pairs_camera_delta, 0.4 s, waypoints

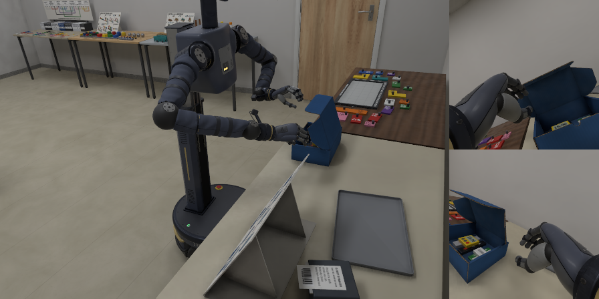R 291 -36 1360, 57 47 68, 82 -42 -39, 26, tips 15 26 124, 21 66 125, 4 68 125, -13 68 121, -28 71 109. L 345 -226 1651, 67 67 -33, -40 69 61, 26, tips 15 -27 124, 21 -67 125, 4 -68 125, -13 -68 121, -27 -70 109. Base. Camera 1543, -6 -88 -48

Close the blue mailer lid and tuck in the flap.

R: position x=-4 y=-38 z=+5 rotation rx=+17.0 ry=+19.9 rz=+8.4 grip=+1 thumb thumb_x=+0 thumb_y=+1 thumb_z=+0 index index_x=+0 index_y=+2 index_z=+0 middle middle_x=+1 middle_y=+0 middle_z=+0 ring ring_x=+0 ring_y=+0 ring_z=+0 little little_x=+0 little_y=-1 little_z=+0 | L: position x=+51 y=-36 z=+11 rotation rx=-13.3 ry=-15.7 rz=+17.3 grip=+1 thumb thumb_x=+0 thumb_y=+0 thumb_z=+0 index index_x=+0 index_y=+0 index_z=+0 middle middle_x=+0 middle_y=+0 middle_z=+0 ring ring_x=+0 ring_y=-1 ring_z=+0 little little_x=+0 little_y=+0 little_z=+0 | base forward=+0 left=+0 turn_left=+0.0
